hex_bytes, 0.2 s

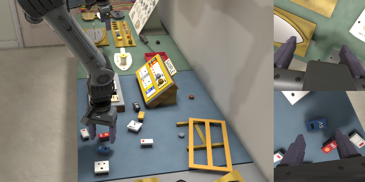R -117 725 835, 0 100 0, -96 0 27, 62. L -174 638 1701, 7 99 16, 35 12 -93, 94. Base. Camera 789, 0 54 84, 100 0 0

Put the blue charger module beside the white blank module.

86F7DE82D7F37F581257C800800800800800800013800800800
